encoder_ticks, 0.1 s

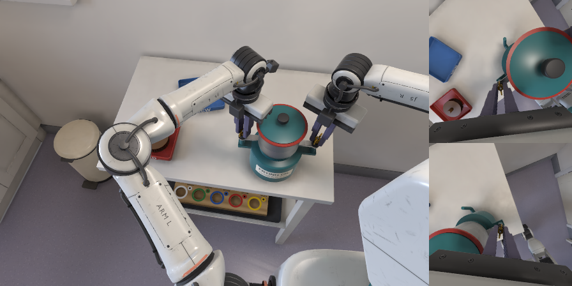R joints 122 0 -119 71 -50 77 92, 486 24 168, 0 0 -100, -55 -83 0, 15. L joints 119 41 -113 91 -69 86 12, 496 230 169, 1 0 -100, -55 -83 0, 15. Torso joints 354. Base. Camera 49 233 890, 48 9 -87, 10 -99 -5
3431,2042,694,2861,1483,2919,3098,15,3401,2514,757,3089,1264,3024,2181,15,354,0,0,2048

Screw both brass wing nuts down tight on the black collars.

3445,2038,681,2866,1501,2911,3197,0,3376,2521,795,3092,1242,3046,1897,0,355,0,0,2048
